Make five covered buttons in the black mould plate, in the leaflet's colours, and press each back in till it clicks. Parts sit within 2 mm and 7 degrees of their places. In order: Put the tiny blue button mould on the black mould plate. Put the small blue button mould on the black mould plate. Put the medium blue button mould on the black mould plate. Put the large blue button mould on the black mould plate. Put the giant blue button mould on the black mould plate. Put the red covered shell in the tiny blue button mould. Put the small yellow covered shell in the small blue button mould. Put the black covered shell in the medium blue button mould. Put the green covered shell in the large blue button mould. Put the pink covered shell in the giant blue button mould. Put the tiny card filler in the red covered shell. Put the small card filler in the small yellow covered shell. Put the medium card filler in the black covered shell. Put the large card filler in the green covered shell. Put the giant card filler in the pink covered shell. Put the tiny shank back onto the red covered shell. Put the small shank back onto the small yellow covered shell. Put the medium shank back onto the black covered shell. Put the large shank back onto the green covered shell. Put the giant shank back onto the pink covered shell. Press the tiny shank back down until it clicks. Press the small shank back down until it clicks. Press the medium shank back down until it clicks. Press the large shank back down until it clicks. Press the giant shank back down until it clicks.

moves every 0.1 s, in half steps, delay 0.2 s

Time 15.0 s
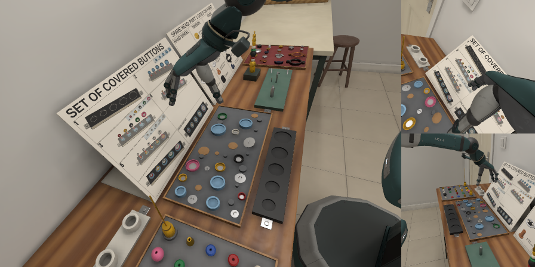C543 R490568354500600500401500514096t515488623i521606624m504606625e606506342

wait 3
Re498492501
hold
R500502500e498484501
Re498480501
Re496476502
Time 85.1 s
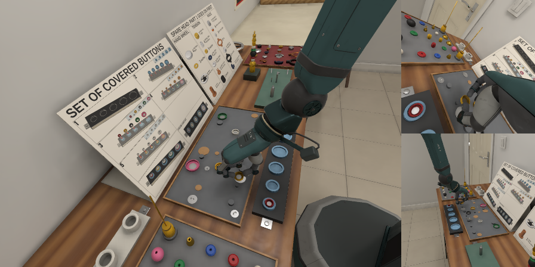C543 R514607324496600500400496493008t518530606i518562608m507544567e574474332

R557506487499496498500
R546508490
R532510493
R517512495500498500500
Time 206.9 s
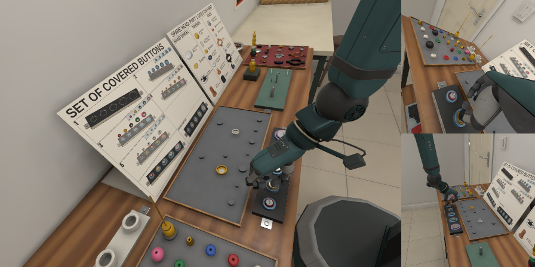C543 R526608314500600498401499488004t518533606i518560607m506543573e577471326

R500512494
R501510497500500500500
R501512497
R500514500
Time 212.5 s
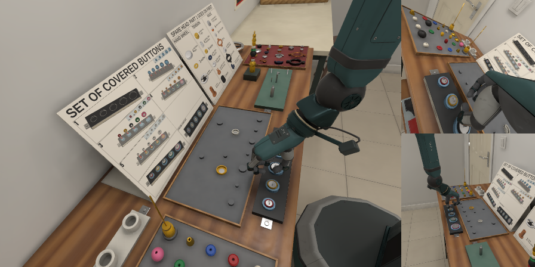C543 R531608327500600500400500495007t518531608i518562608m506543574e577469333

R504512509500502500500
R500512504
R499512503
R501514502
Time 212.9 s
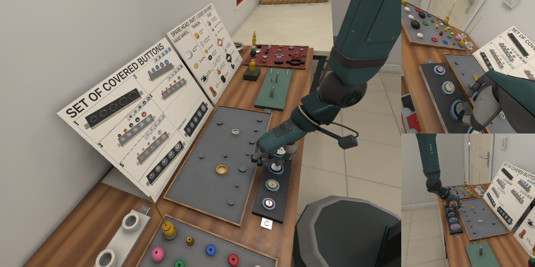C543 R534611333500600500400500500006t518532607i518562608m506543574e576471337

R503514501
R500518500
R498520501
R498520501t500498503
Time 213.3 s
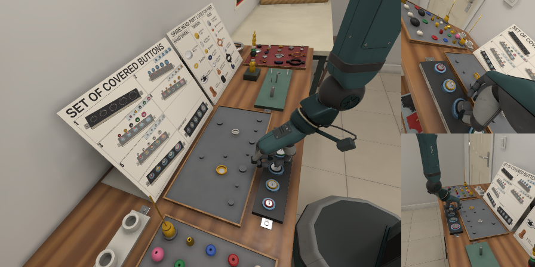C543 R534612333500600500400500501005t518533605i518562608m506543574e575473337

Rt500498504
R498518501t500497505
Rt500496506
Rt500496507
Rt500495507
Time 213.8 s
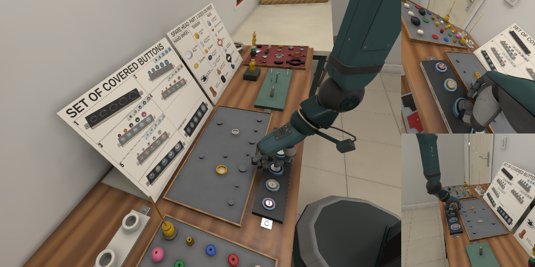C543 R535613333500600500400500501004t517534603i518562608m506543574e574473337

Rt500495508
Rt500495507
R496514502t500494507
R496508500t500494508
R494500500t500493508
R493490499
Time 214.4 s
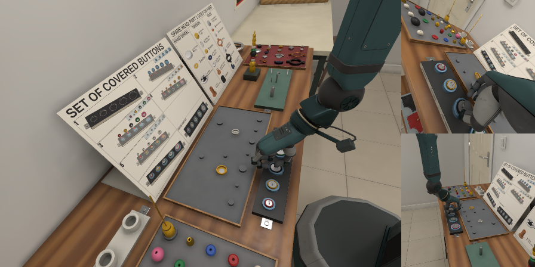C543 R534613333500600500400500501005t517533604i518562608m506543574e574473337

R496486502
R503484507
R513484525500506500500t500500499
R524488546500512500500t500504495
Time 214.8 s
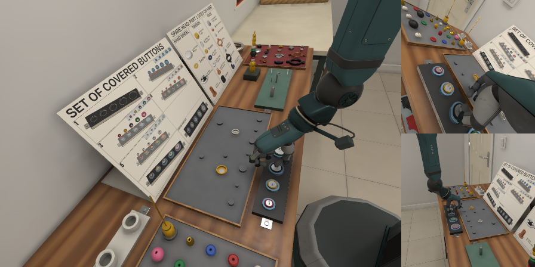C543 R533611333500600500400500501010t517528612i518562608m506543574e576471337

R532498560500516500500t500505495
R533506564500518500500t500504496
R525512550500514500500
R514514529
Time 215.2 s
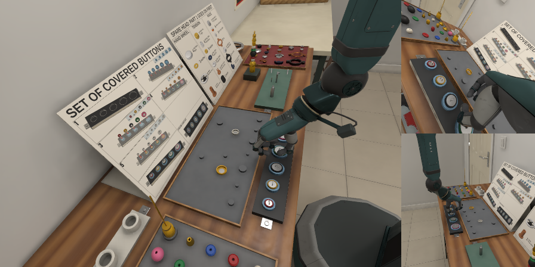C543 R537608341500600500400500508008t517530608i518562608m506543574e578468342

R505512511
R502512504
R501512502500500500500
R501514502
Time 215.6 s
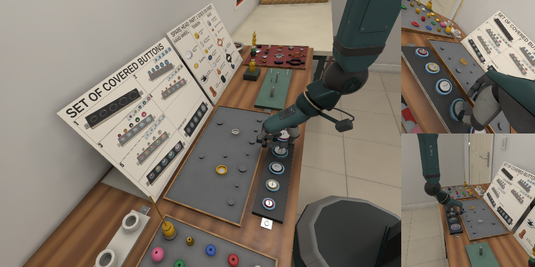C543 R541611348500600500401500514006t517532606i518562608m506543574e577470346

R501514502
R500518500t500499500
R498520501t500499501
R498520501t500498503
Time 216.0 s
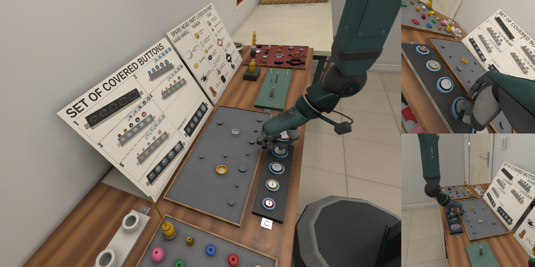C543 R541612348500600500401500515005t517533604i518562608m506543574e576472347

hold
R498516501t500497505
Rt500496506
Rt501496507
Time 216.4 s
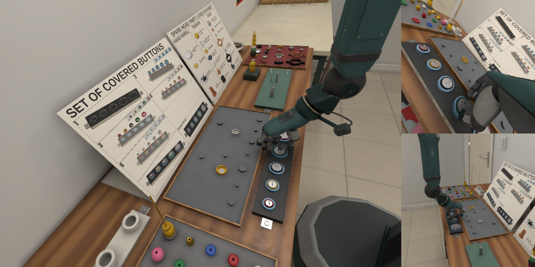C543 R541613348500600500401500515004t517534602i518562608m506543574e575473347

hold
Rt501495508
Rt500494508
R498514501
R498508501t500493508
R499498503t500493508
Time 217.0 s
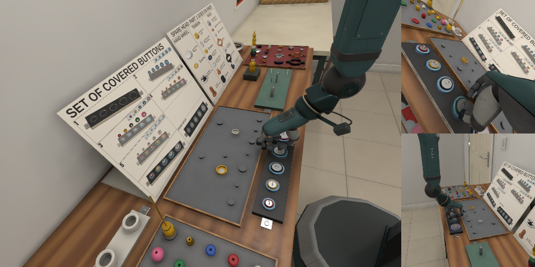C543 R541613348500600500401500515004t517534604i518562608m506543574e576473347

R499490503t500493507
R502486506500502500500
R506482510
R513484527501508502500t500500499
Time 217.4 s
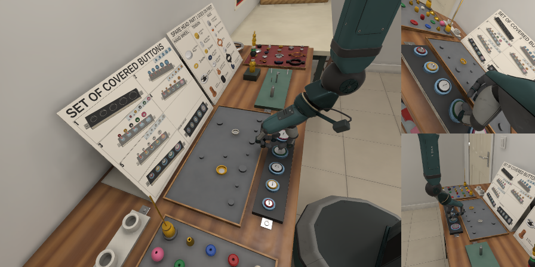C543 R540611348500600500401500515009t518529610i518562608m506543574e577471347

R523490549501514502500t500504495
R529498564500520500500t500505495
R530506568500520500500
R524512553500516500500
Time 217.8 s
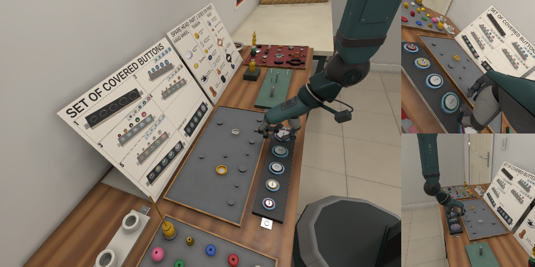C543 R544608355500600500402500522009t518529609i518562608m506543574e580468350

R515512531
R505512513
R502512506500502500500
R502512504
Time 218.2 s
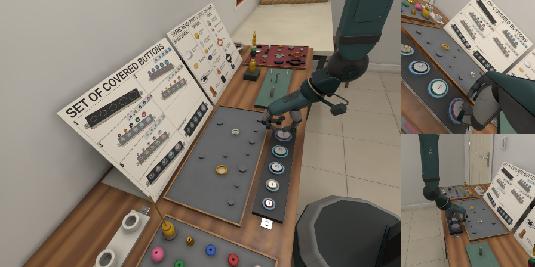C543 R548610364500600500405500531007t518531607i518562608m506543574e580469357

R501514502500500500500
R500516500t500500499
R500520500
R498520501
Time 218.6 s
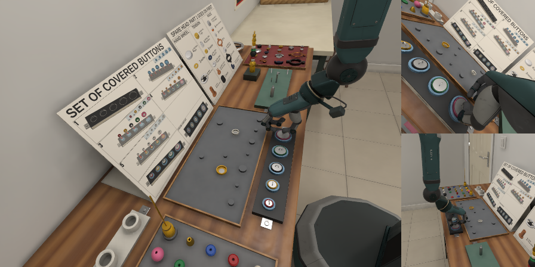C543 R548612364500600500405500532006t518532605i518562608m506543574e579471358

R498518501
R496518502t500498505
hold
R496516502t501496506
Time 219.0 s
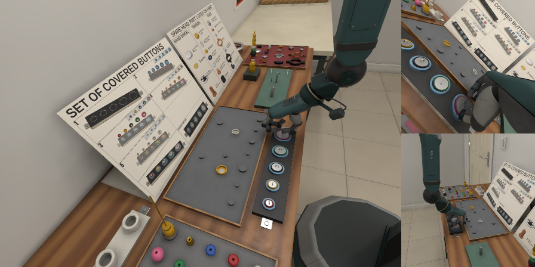C543 R549613364500600500405500532004t517534601i518562608m506543574e578473358

Rt501495507
Rt500495508
Rt500495508
Rt500494508
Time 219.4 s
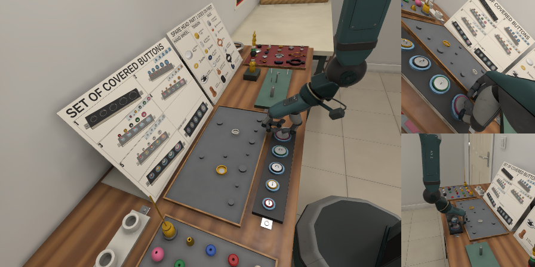C543 R548613364500600500405500532004t518534602i518562608m506543574e578473359

R496514502t500493508
R494506500t500493508
R490498502t500493508
R488490503t500494507
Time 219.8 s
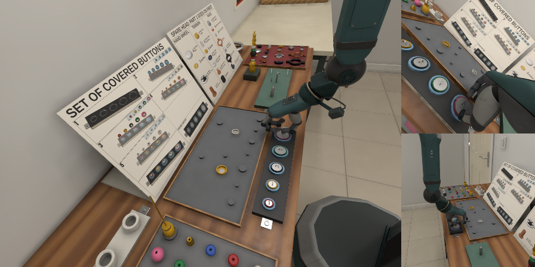C543 R548613365500600500405500532005t518533605i518562608m506543574e579472358

R492482501
R496472500t500497502i500501500
R506452504500502500500t499491497i499513500
R518430512499504498500t497488497i498517501
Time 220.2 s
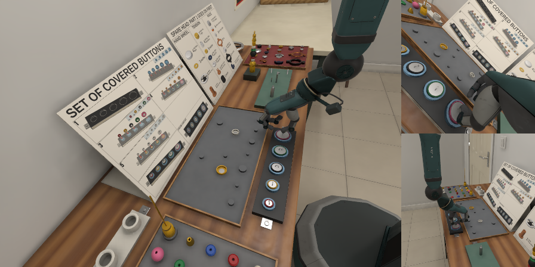C543 R546609365500600500405500532012t518526612i518562608m506543574e581470358

R535434522498508494500
R552458530497514493500t499495499
R556482535497516493500
R548494532497514493500
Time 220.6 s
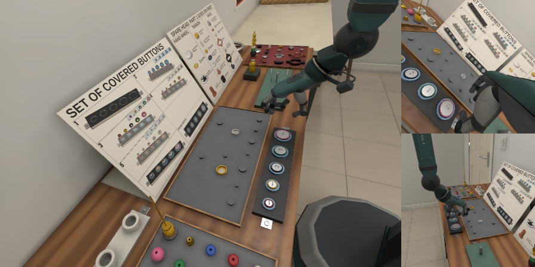C543 R551597368502600499407502536031t515515609i516578609m506543574e591458356

R537500526497510493500t500500499
R528500521498508494500
R519502514
R510500509499502498500
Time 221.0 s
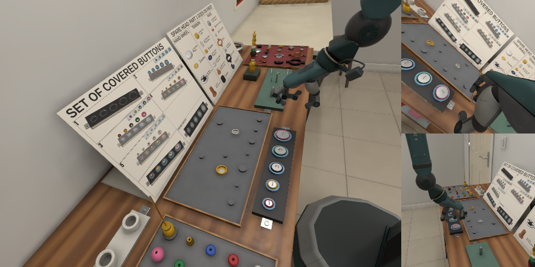C543 R561596373507600496411508544032t516515608i516579609m506543574e598454359

R504500505
R502500504
hold
hold
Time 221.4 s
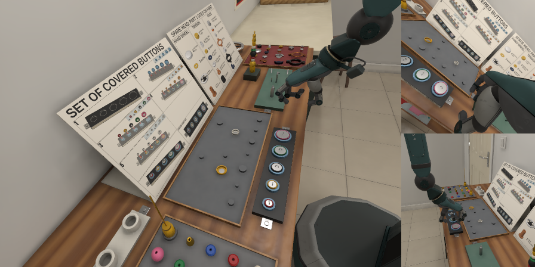C543 R563596375508600496412509546032t516515608i516579609m506543574e599454360

hold
hold
hold
hold
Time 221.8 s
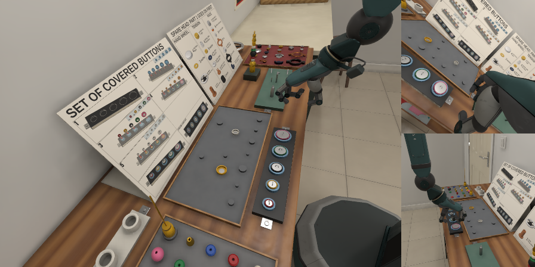C543 R563596375508600496412509546032t516515608i516579609m506543574e599454360

hold
hold
hold
hold
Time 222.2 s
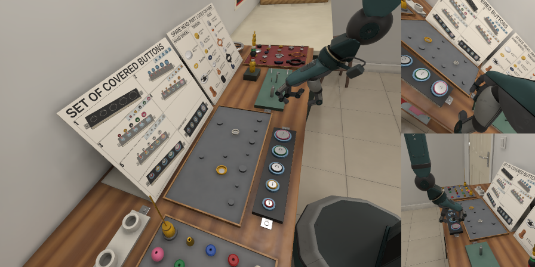C543 R563596375508600496412509546032t516515608i516579609m506543574e599454360

done
